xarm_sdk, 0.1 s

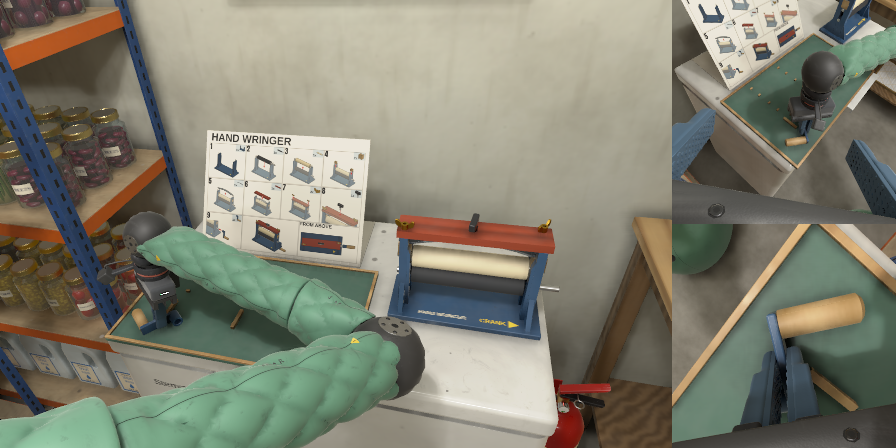R 650 -228 26, -9 15 -99, 85 52 0, 7. L 693 -11 382, 18 -79 -59, -98 -19 -4, 110. Base. Camera -76 -567 735, 82 -5 -58, -10 -99 -6
right.set_servo_cartesian([649.5, -228.2, 25.7, -180.0, -9.9, 121.3])
right.set_gripper_position(52)
left.set_servo_cartesian([693.2, -11.0, 382.4, -176.0, -53.5, -82.2])
left.set_gripper_position(850)
base.move(0.0, 0.0, 0.0)

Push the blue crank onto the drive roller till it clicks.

right.set_servo_cartesian([649.6, -228.1, 36.0, -179.9, -9.9, 121.3])
right.set_gripper_position(0)
left.set_servo_cartesian([692.9, -11.1, 382.5, -175.9, -53.6, -82.2])
